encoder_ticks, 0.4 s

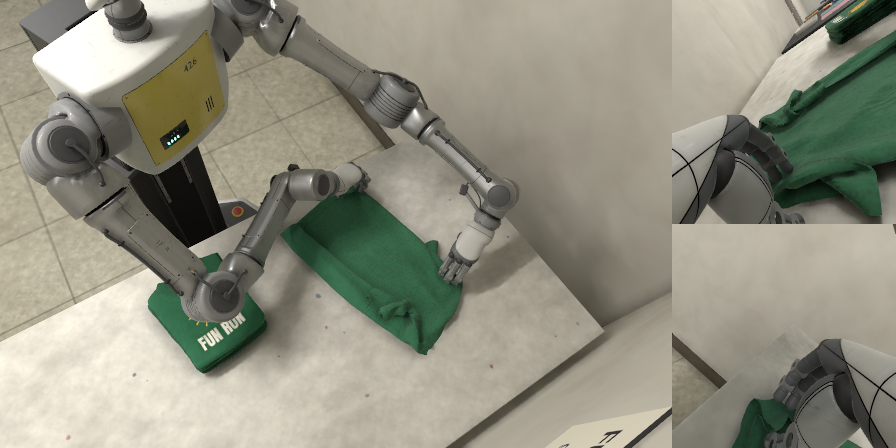R joints 50 11 -89 104 18 -47 41, 391 245 26, 4 17 -98, 24 95 18, 33, tips 15 26 134, 25 75 135, 6 75 135, -11 76 132. L joints 56 29 -37 39 102 -76 -86, 738 212 24, 1 -19 -98, -4 98 -19, 42, tips 14 -22 134, 25 -80 135, 7 -80 135, -12 -81 132. Torso joints 775. Base. Camera 748 -370 1165, -25 39 -89, 81 58 3
2615,2172,1033,3231,2256,1510,2515,33,15,26,134,25,75,135,6,75,135,-11,76,132,2687,2381,1625,2496,3204,1184,1072,42,14,-22,134,25,-80,135,7,-80,135,-12,-81,132,775,0,0,2048

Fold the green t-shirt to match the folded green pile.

2612,2170,1032,3221,2256,1518,2512,33,15,26,134,25,75,135,6,75,135,-11,76,132,2693,2369,1628,2465,3202,1182,1053,42,14,-22,134,25,-80,135,7,-79,135,-12,-81,132,775,0,0,2048
